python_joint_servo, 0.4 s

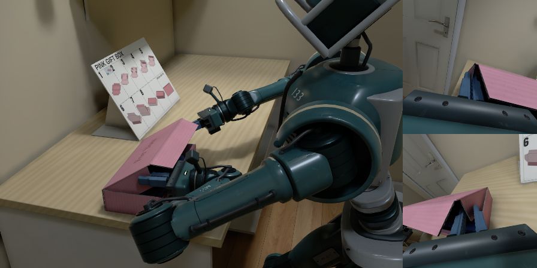R joints 39 67 -58 130 -163 29 69, 478 -148 905, 76 55 -34, 48 -84 -27, 19. L joints 70 35 -110 129 -27 -107 106, 463 130 910, 99 13 -5, 13 -99 4, 2. Torso joints 317. Base. Camera 42 874 1441, 31 -84 -44, -94 -33 -2
right.servo_j([0.674, 1.162, -1.020, 2.267, -2.837, 0.508, 1.197])
right.gripper.move(0.019)
left.servo_j([1.217, 0.614, -1.918, 2.260, -0.468, -1.874, 1.851])
left.gripper.move(0.002)
torso.move(0.317)
base.move(0.000, 0.000, 0.000)

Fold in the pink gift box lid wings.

right.servo_j([0.650, 1.172, -1.001, 2.274, -2.859, 0.500, 1.211])
right.gripper.move(0.018)
left.servo_j([1.214, 0.607, -1.918, 2.256, -0.469, -1.884, 1.846])
left.gripper.move(0.000)
